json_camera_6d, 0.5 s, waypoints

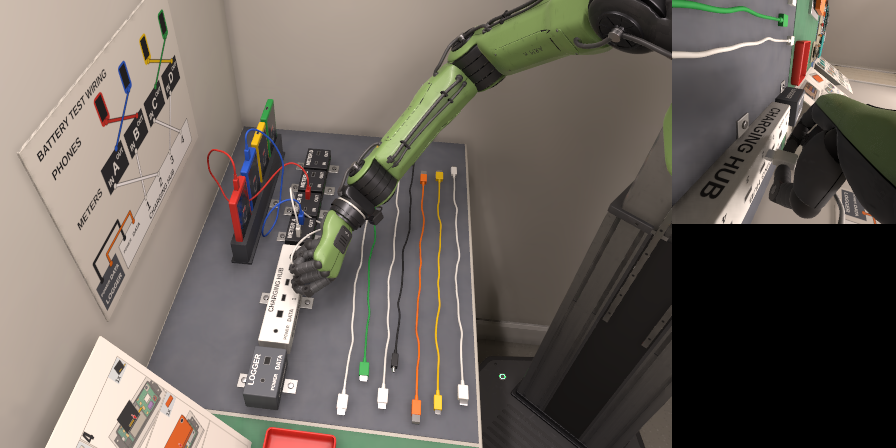R -83 94 969, -85 42 31, 12 73 -67, 4, tips 18 33 107, 18 59 108, 7 45 63, -10 43 55. Base. Camera 824, 0 -69 -73
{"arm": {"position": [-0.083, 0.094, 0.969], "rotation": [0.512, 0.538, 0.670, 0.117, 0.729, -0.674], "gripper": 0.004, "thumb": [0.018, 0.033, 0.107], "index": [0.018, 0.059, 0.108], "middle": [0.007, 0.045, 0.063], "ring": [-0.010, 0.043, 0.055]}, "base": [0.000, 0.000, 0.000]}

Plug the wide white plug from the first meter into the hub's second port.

{"arm": {"position": [-0.101, 0.093, 0.971], "rotation": [0.488, 0.563, 0.667, 0.096, 0.725, -0.682], "gripper": 0.001, "thumb": [0.018, 0.041, 0.103], "index": [0.020, 0.051, 0.104], "middle": [0.007, 0.045, 0.064], "ring": [-0.010, 0.042, 0.056]}, "base": [0.000, 0.000, 0.000]}
